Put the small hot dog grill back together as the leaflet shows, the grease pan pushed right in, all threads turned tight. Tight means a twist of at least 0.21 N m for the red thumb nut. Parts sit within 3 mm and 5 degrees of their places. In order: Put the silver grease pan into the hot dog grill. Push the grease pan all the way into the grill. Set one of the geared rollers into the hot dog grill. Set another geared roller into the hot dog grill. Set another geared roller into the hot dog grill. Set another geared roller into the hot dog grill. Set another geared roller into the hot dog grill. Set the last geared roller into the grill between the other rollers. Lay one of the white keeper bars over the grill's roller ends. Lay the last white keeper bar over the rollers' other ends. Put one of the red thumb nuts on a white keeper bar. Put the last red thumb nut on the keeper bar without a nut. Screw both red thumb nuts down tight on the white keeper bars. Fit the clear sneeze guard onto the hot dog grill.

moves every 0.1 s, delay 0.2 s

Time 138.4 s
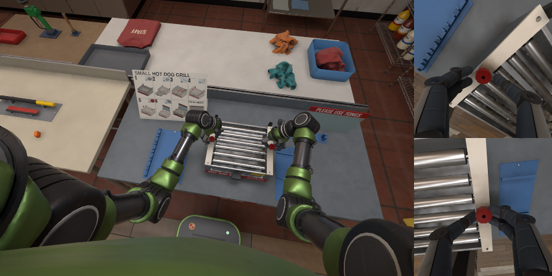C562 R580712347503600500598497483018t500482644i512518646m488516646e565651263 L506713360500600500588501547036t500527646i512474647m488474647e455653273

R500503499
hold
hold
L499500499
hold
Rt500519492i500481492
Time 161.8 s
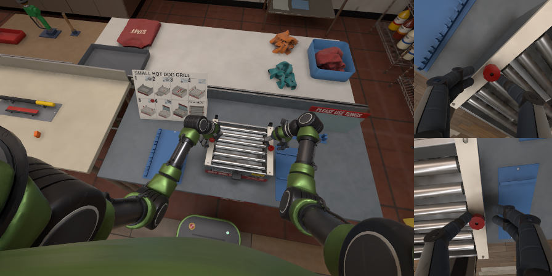C563 R584715349500600500598500482034t500472646i512523646m488523647e569649266 L505715356500600500588500547037t500532646i512478647m488478647e453654268

Ri500496500m500495500 Li500505500m500505500
Ri500496500m500495500 Li500505500m500505500
Ri500496500m500495500 Li500501500m500505500
Ri500495500m500495500 Lt500499500i500502499m500501499
Rt500503499i500499499m500498499 Lt500492499i500507498m500506498
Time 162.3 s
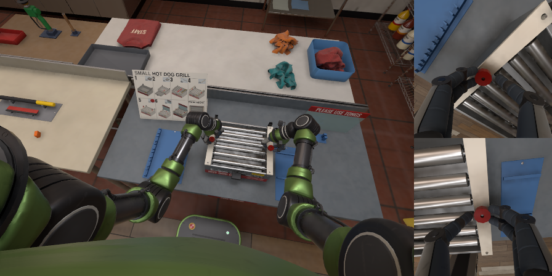C562 R580715347500600500598500483027t500472646i512518647m488516647e566650264 L506716360500600500588501547031t500531645i512483647m488484647e455653273

Rt500510497i500494497m500494497 Lt500484496i500513495m500511495
R498500500500505500500t500517495i500488496m500488495 L500499500500505499500t500479493i500518493m500517493
R498500500500511500500t500520492i500484494m500484493 L500499500500511499500i500517493
R499499500500523500500i500484494m500484493 L501498500500523499500t500484494i500519493m500518493
R499499500500535500500t500518493i500482493m500482493 L501498500501535500500
R500499500500545500500 L501498500501545500500m500516494
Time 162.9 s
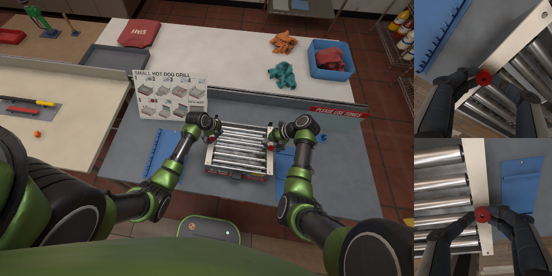C562 R580715347500600500598500481019t500479644i512516646m488514646e566651263 L506716360500600500589501545019t500522643i512485646m488486646e455653274

R500499500501551500500 L501498500500552499500i500519492
R500499501501553500500 L501498500500553499500
R500499501501551500500 L502498500500552499500
R500499501501546500500 L502498500500547499500
R501499501502539500500 L502498500500540499500i500520492m500512495
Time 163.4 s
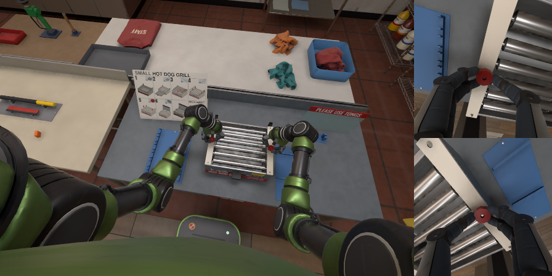C562 R580715347501600499573499432019t500479644i512515646m488514646e563653255 L506716360499600500600501492017t500522643i512485647m488490646e457651282

R500499500502528500500i500484493m500480491 L502498500499529499500
R499499500501517501500
Ri500487494m500477490
Li500522490m500511495
L503498501500503499500
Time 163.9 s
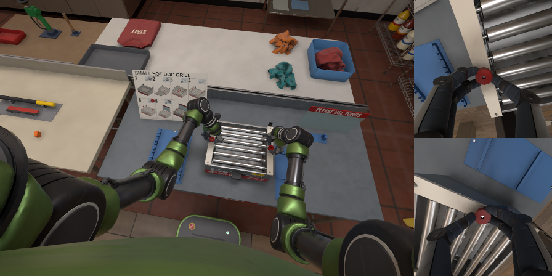C562 R581715348500600500534500406018t500480644i512513645m488516647e560655249 L506716360499600500585501447017t500522643i512484647m488491645e460648289

hold
hold
R499499500500509500500 L503498501500511499500t500483494i500524490
R499499500500518500500 L503498501500520499500
R499499500500525500500 L503498501500528499500
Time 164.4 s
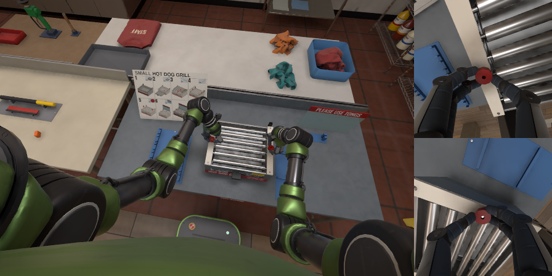C562 R581715348500600500531500405018t500480644i512513645m488517647e560655249 L506716360499600500583500444017t500521643i512484647m488491645e461648290

R499499500501527500500 L503498501500530499500i500525489
R499499500501521500500i500489495 L503498501500524499500
R498499500 Li500527489m500508497
Li500526489
R498499500500503500500t500516494i500490496m500476489
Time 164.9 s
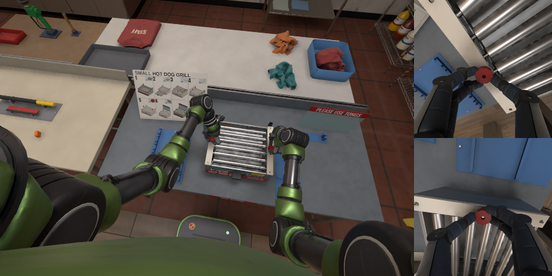C562 R581715348500600500506500400017t500480644i512512645m488517647e559655247 L505716360499600500564500423014t500520643i512483647m488495644e463645294

hold
hold
Rt500512496i500492497m500481492 Lt500488496i500520492m500504498
R498498500t500504499i500497499m500493498 L505497501t500496499i500507498m500501499
R497496500t500499500i500501500m500501500 L505496501t500501500i500499500m500499500
R497493500t500498500i500502500m500501500 L505493501t500502500i500498500m500498500
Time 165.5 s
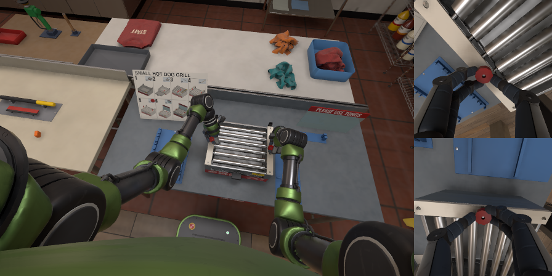C562 R581715348500600500501500400018t500480644i512512645m488517647e559655247 L505716360499600500560500420014t500520643i512483647m488495645e463645295

R498483500t500497500i500503500m500502500 L503483501t500504500i500498500m500497500
R503474501499501500500t500496500i500503499m500502499 L499473502501499499500t500505500i500498499m500496499
R522471504499504500500t500492501i500512499m500511499 L483469503503491499500t500511502i500490499m500482500
R544474508498508500500t500494501i500513500m500509499 L464472501504481500500t500508502m500477500
R563481510497512500500i500510501 L444482495504471500500t500504502i500494500m500483501
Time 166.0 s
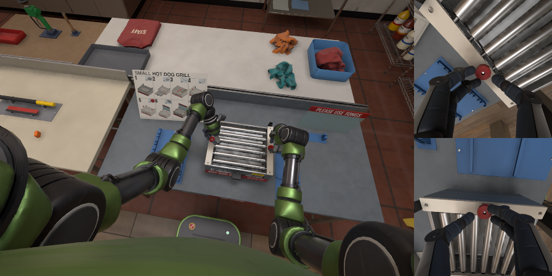C562 R581710348500600500500500400027t500475644i512517646m488521647e559655246 L505711360500600500560500420024t500525643i512478647m488490645e463645294

R574486510497513500500m500502500 L433486491505465499500t500499501m500493501
R580490506497514500500 L427487484505461498500m500499500
R582491502497514500500 L427486478505459497500t500499500
R583490497498514500500 L430482472505458496500
R584489493498514499500 L434478467504458496500
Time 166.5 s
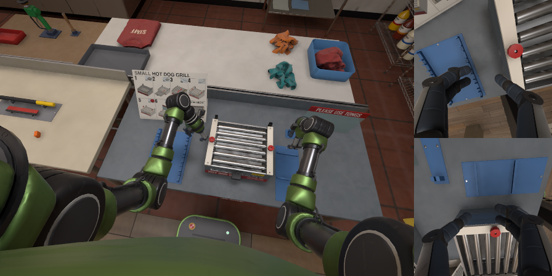C562 R605704351499600497485497401041t500471645i512529647m488530647e565653256 L484704358500600506586503449042t500530646i512470647m488471647e453651281

R583488488498514499500 L441474463504459495500
R582488484498513500500m500499500 L449472463503462495500
R581487480498513500500 L461475467503469496500
R580486476498513500500 L473480474502477497500
R578484472498513500500 L484487483502486498500
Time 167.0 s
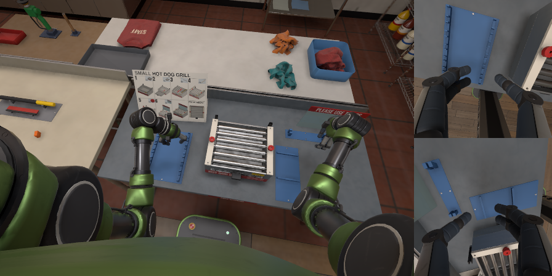C562 R637700348498600494467494406041t500471645i512529647m488529647e578647266 L460696347502599512600498501042t500530646i512470647m488471646e446656257

R576483468498513500500
R574482464498512501500
R572482460498512501500
R569481456498512501500
R566480454498512500500
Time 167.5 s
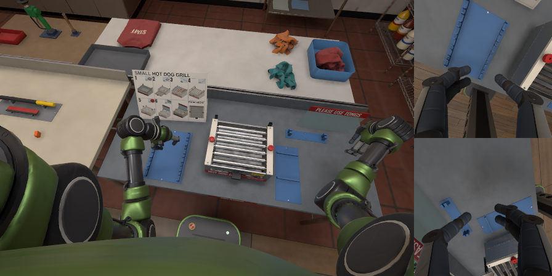C562 R666695337495600492452491413041t500470645i512529647m488529647e593640269 L455692341503599514598495517042t500530646i512470647m488471646e447656247

R562480452498512500500
R556481454498511500500
R544484460499509500500
R531487470499506500500
R518491481
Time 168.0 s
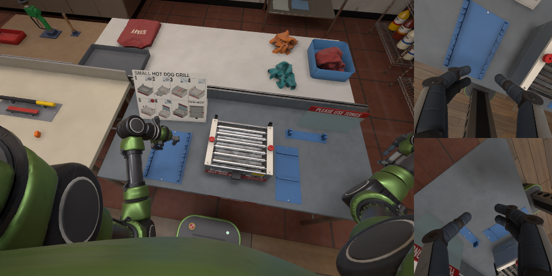C562 R691688320493599491439488422041t500470645i512529647m488529647e608632267 L455691341503599514598495517042t500530646i512470647m488471646e447656247

R508495490500502500500
R502497495500501500500
hold
R499498499
hold
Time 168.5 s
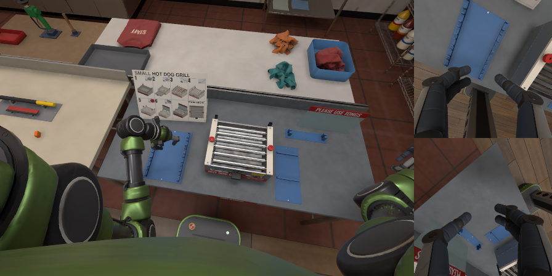C562 R697685314492599491436488424041t500470645i512529647m488529647e613629265 L455692342503599514598495517042t500530646i512470647m488471646e447656247

B500499501
B499494508
B497485520
B496474536
B495465550
L503498498 B494457561
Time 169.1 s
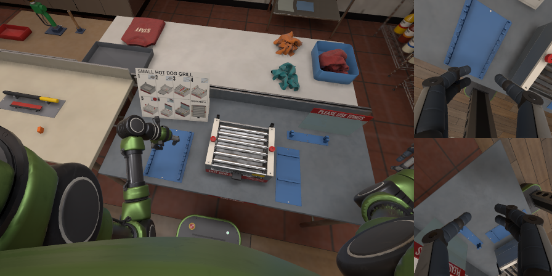C562 R698685314492599491436488425041t500470645i512529647m488529647e615628264 L456692341503599514598495517042t500530646i512470647m488471646e448656247

B493451569
B493447574
B493446576
B493447574
B494451569
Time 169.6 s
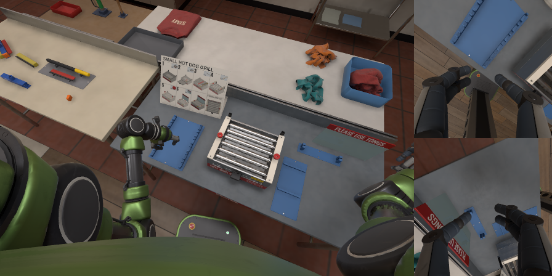C562 R697685314492599491436488424041t500470645i512529647m488529647e612628264 L455691342503599514598495517042t500530646i512470647m488471646e445656250

B495457561
B495465550
B496475537
B497485522
hold
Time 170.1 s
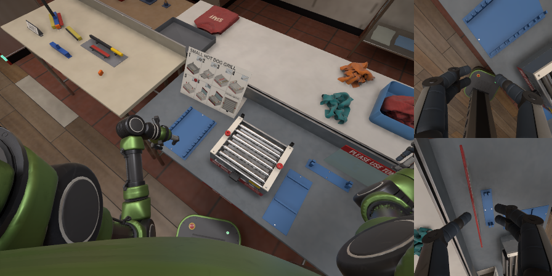C562 R696686314492599491436488424041t500470645i512529647m488529647e611629265 L454691342502599514598495517042t500530646i512470647m488471646e445656249

hold
hold
hold
hold
hold
